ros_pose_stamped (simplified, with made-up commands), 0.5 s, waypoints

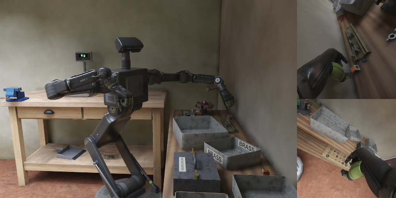R 339 -309 215, -1 0 -100, 87 50 -1, 13, tips 15 27 124, 15 67 126, 7 43 74, -10 40 66, -21 39 60. L 524 532 76, 22 21 -95, -69 72 0, 19, tips 15 -23 125, 15 -71 125, 6 -44 74, -10 -40 66, -21 -39 60. Base. Camera 1338 -1224 562, -66 72 -21, 74 67 -2
right_pose: {position: {x: 0.3391, y: -0.3094, z: 0.2147}, orientation: {x: -0.501, y: -0.866, z: 0.003, w: 0.006}}
right_gripper: {position: 0.0131}
right_thumb: {thumb_x: 0.0151, thumb_y: 0.0269, thumb_z: 0.1244}
right_index: {index_x: 0.0155, index_y: 0.0668, index_z: 0.1256}
right_middle: {middle_x: 0.0066, middle_y: 0.0433, middle_z: 0.0743}
right_ring: {ring_x: -0.0098, ring_y: 0.0399, ring_z: 0.0661}
right_little: {little_x: -0.0211, little_y: 0.0388, little_z: 0.0598}
left_pose: {position: {x: 0.5243, y: 0.5320, z: 0.0765}, orientation: {x: -0.367, y: 0.917, z: 0.055, w: 0.144}}
left_gripper: {position: 0.0191}
left_thumb: {thumb_x: 0.0148, thumb_y: -0.0231, thumb_z: 0.1248}
left_index: {index_x: 0.0153, index_y: -0.0707, index_z: 0.1255}
left_middle: {middle_x: 0.0061, middle_y: -0.0438, middle_z: 0.0743}
left_ring: {ring_x: -0.0098, ring_y: -0.0402, ring_z: 0.0658}
left_little: {little_x: -0.0212, little_y: -0.0395, little_z: 0.0595}
base: {forward: 0.0000, left: 0.0000, turn_left: 0.000}

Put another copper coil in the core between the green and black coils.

right_pose: {position: {x: 0.3390, y: -0.3094, z: 0.2146}, orientation: {x: -0.501, y: -0.866, z: 0.003, w: 0.007}}
right_gripper: {position: 0.0130}
right_thumb: {thumb_x: 0.0153, thumb_y: 0.0268, thumb_z: 0.1244}
right_index: {index_x: 0.0159, index_y: 0.0665, index_z: 0.1256}
right_middle: {middle_x: 0.0066, middle_y: 0.0433, middle_z: 0.0740}
right_ring: {ring_x: -0.0099, ring_y: 0.0399, ring_z: 0.0661}
right_little: {little_x: -0.0216, little_y: 0.0386, little_z: 0.0598}
left_pose: {position: {x: 0.5313, y: 0.5359, z: 0.0625}, orientation: {x: -0.381, y: 0.908, z: 0.067, w: 0.161}}
left_thumb: {thumb_x: 0.0149, thumb_y: -0.0229, thumb_z: 0.1249}
left_index: {index_x: 0.0152, index_y: -0.0708, index_z: 0.1255}
left_middle: {middle_x: 0.0061, middle_y: -0.0433, middle_z: 0.0742}
left_little: {little_x: -0.0209, little_y: -0.0395, little_z: 0.0593}
